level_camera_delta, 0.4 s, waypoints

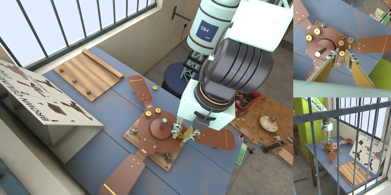R 193 515 216, 0 100 0, 95 0 -32, 26. Camera 610, 10 81 58, 99 -12 0

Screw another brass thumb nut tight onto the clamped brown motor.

R498499514500500500500
